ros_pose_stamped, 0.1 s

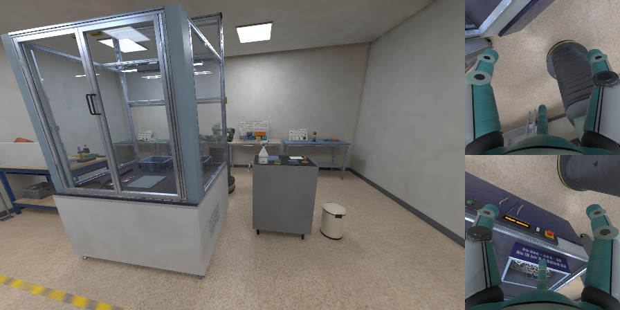R 428 -253 285, 0 0 -100, 0 100 0, 142, tips 0 -82 147, 71 41 147, -71 41 147. L 480 108 258, 0 0 -100, 0 -100 0, 142, tips 0 82 147, 71 -41 147, -71 -41 147. Base. Camera 2738 986 710, -93 -25 -26, -25 97 -3
right_pose: {position: {x: 0.4281, y: -0.2533, z: 0.2849}, orientation: {x: 0.000, y: -1.000, z: 0.000, w: 0.001}}
right_gripper: {position: 0.1421}
right_thumb: {thumb_x: 0.0000, thumb_y: -0.0818, thumb_z: 0.1467}
right_index: {index_x: 0.0707, index_y: 0.0408, index_z: 0.1467}
right_middle: {middle_x: -0.0707, middle_y: 0.0408, middle_z: 0.1467}
left_pose: {position: {x: 0.4805, y: 0.1085, z: 0.2576}, orientation: {x: 1.000, y: 0.001, z: -0.001, w: 0.001}}
left_gripper: {position: 0.1421}
left_thumb: {thumb_x: 0.0000, thumb_y: 0.0820, thumb_z: 0.1466}
left_index: {index_x: 0.0711, index_y: -0.0411, index_z: 0.1465}
left_middle: {middle_x: -0.0711, middle_y: -0.0411, middle_z: 0.1465}
base: {forward: 0.0000, left: 0.0000, turn_left: 0.000}

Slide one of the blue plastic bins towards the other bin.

right_pose: {position: {x: 0.4277, y: -0.2542, z: 0.2849}, orientation: {x: 0.000, y: -1.000, z: 0.000, w: 0.001}}
left_pose: {position: {x: 0.4800, y: 0.1076, z: 0.2580}, orientation: {x: 1.000, y: 0.001, z: -0.001, w: 0.001}}
base: {forward: 0.0001, left: -0.0356, turn_left: 0.035}
